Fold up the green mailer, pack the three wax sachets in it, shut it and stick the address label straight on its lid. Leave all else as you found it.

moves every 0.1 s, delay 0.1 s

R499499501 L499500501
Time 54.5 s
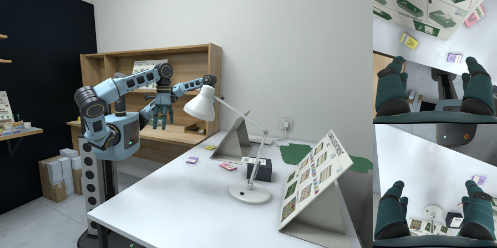C512 R475545469500600500519500598112t519434631i519566631m481566631r481434631e411519439 L534553560500600500481500402112t519566631i519434631m481434631r481566631e472523597

R499498501 L499498501
R499495501e501496500 L499495501e501497499
R499491501e501491500 L498491500e501492499
R499486501e501486500 L498486500e501486500
R499481501e501481500 L498481501e501482499
R499476500e501477501 L499476501e501478498
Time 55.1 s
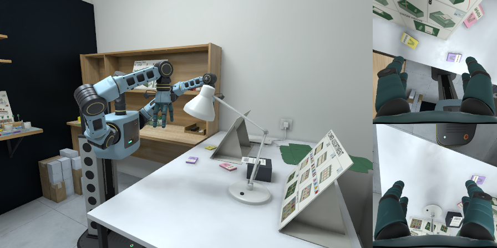C512 R475543469500600500519500598112t519434631i519566631m481566631r481434631e411516439 L534551560500600500481500402112t519566631i519434631m481434631r481566631e472520597

R499471500e501474502 L499471501e501476496
R499468501e502472502 L499468501e502476495
R499469501e502472502 L499469501e502475496
R499470501e502472501 L499470501e501475497
R499471501e501472501 L499472501e501474498
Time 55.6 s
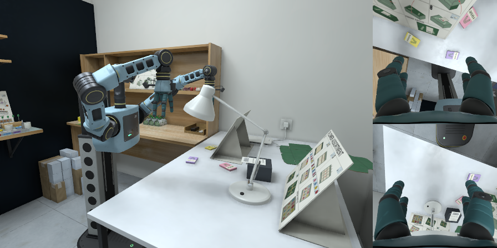C512 R475531469500600500519500598112t519434631i519566631m481566631r481434631e412506439 L534539560500600500481500402112t519566631i519434631m481434631r481566631e472510596

R499472501e501472501 L499472501e501474498
R499472501e501472501 L499472501e501474499
R499472501e501472500 L498472501e501474499
R499473501e501473500 L498473501e501474499
R499472501e501473500 L499473501e501474498
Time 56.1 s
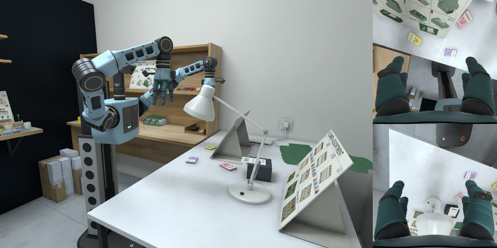C512 R475519469500600500519500598112t519434631i519566631m481566631r481434631e412494439 L534527560500600500481500402112t519566631i519434631m481434631r481566631e472499596

R499471501e501473500 L499472501e501474498
R499472500e501473500 L499472501e501474499
R498472500e501473500 L498472501e501474498
R498473501e501473500 L498473501e501475499
R499474501e501473500 L498474501e501475499
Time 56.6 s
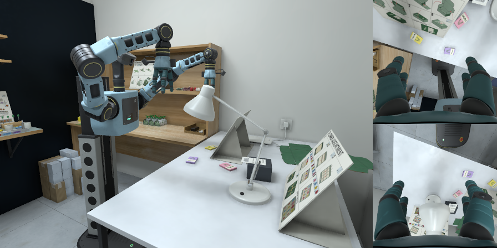C512 R475507469500600500519500598112t519434631i519566631m481566631r481434631e412482439 L534515560500600500481500402112t519566631i519434631m481434631r481566631e472487596

R499473501e501473501 L499473501e501475498
R499474501e501473500 L499474501e501475499
R499473501e501473500 L499473501e501474498
R499473501e501473500 L498473501e501474499
R499472501e502473500 L498473501e501474499
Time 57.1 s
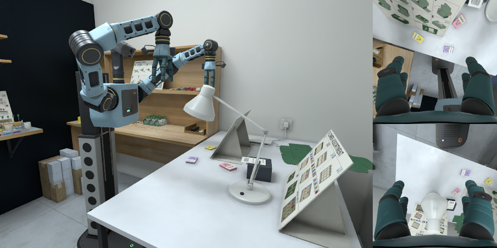C512 R475496469500600500519500598112t519434631i519566631m481566631r481434631e412471439 L535504560500600500481500402112t519566631i519434631m481434631r481566631e472476596

R499471501e502473501 L498472501e501475498
R499472501e501473501 L499473501e501475498
R499473501e501473500 L499473501e501475498
R498473501e501473500 L499473501e501474499
R498472501e501473500 L498472501e501474499
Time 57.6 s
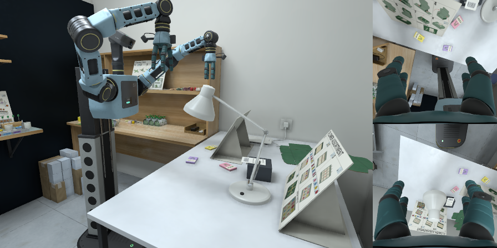C512 R475486469500600500519500598112t519434631i519566631m481566631r481434631e412460439 L535494560500600500481500402112t519566631i519434631m481434631r481566631e472464596

R498473501e501473500 L498473501e501474499
R499474501e501473500 L498474501e501474500
R499477501e501474499 L498477501e501473502
R499481501e501478499 L498482501e501477503
R499487501e501484499 L499487501e501484501
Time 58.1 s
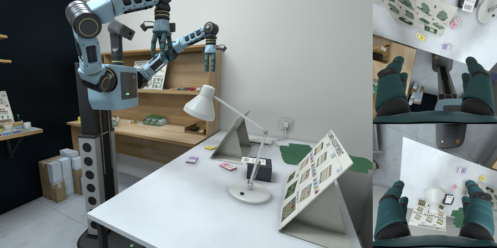C512 R475474469500600500519500598112t519434631i519566631m481566631r481434631e411448439 L534482560500600500481500402112t519566631i519434631m481434631r481566631e472453596

R499492501 L499492501
L499496501
hold
hold
hold
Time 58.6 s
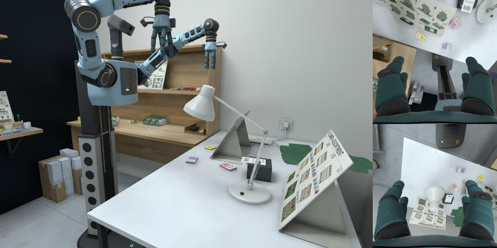C512 R475471469500600500519500598112t519434631i519566631m481566631r481434631e411444438 L535479560500600500481500402112t519566631i519434631m481434631r481566631e472448597

R499518494504494499500e501519482
R499537486509488497500
R499552480512483496500e494550459
R499556477514482495500e490555461
R497558479514482494500
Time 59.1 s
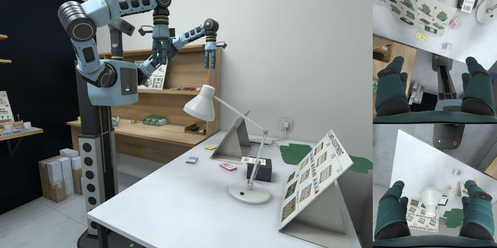C512 R476483465502599510505490599112t519434631i519566631m481566631r481434631e410453430 L535478560500600500481500402112t519566631i519434631m481434631r481566631e472448597

R495558481514483492500
R492559483514484490500
R489559485514486489500
R486560485514487488500
R483561486513488486500
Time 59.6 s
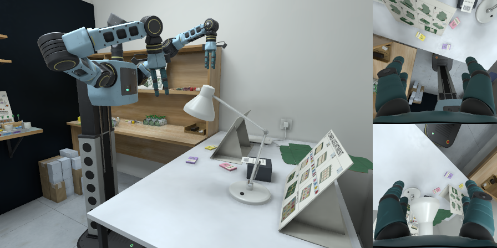C512 R473508457510594532479471593112t519434631i519566631m481566631r481434631e400478418 L535478560500600500481500402112t519566631i519434631m481434631r481566631e472448597

R479561488512489484500
R475561489511490483500
R470560490510492482500
R467559491508494482500e439558533
R462557491505496482500e439553544
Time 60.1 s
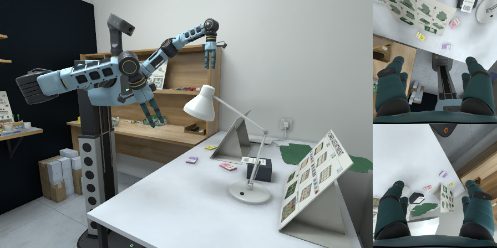C512 R464534452526582550457464582112t519434631i519566631m481566631r481434631e378506420 L535478560500600500481500402112t519566631i519434631m481434631r481566631e472448597

R459555492502497483500e439538550
R456552492498499484500e438515551
R453549491494500485500e439492550
R449545490490502488500e443475548
R446541488487503490500e449456543
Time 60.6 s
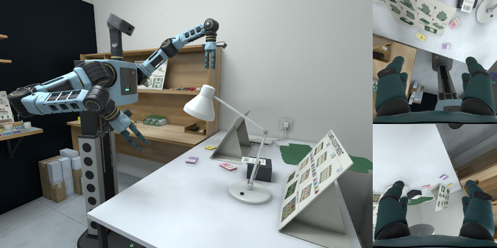C512 R447557449545573551447476581112t519434631i519566631m481566631r481434631e352519441 L534478560500600500481500402112t519566631i519434631m481434631r481566631e472448597

R444538488484504493500e462430529
R443536486481504496500e477408515
R443534484479505500500e495406503
R442534483478506504500e506417499
R443533482479506508500e516434492
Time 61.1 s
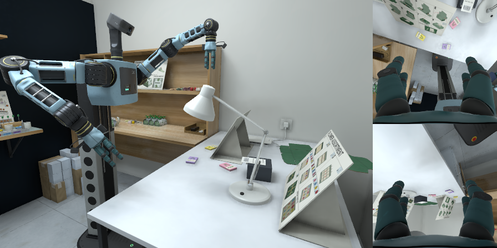C512 R424573443553580530451500587112t519434631i519566631m481566631r481434631e337491453 L534478560500600500481500402112t519566631i519434631m481434631r481566631e472448597

R444534482480505511500e526446481
R445536482483505514500e540457465
R447538481485504516500
R450540481488504518500
R453542482492503519500
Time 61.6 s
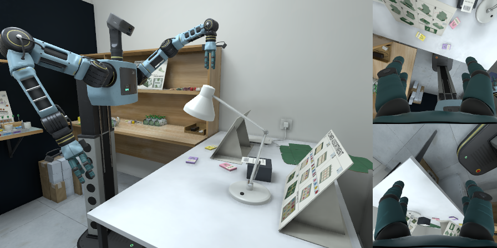C512 R401589434538592504455515588112t519434631i519566631m481566631r481434631e348469444 L534478560500600500481500402112t519566631i519434631m481434631r481566631e472448596

R455546484495503519500
R455548484497503520500
R455549484499503521500
R458547484501503521500
R471534489502503515500
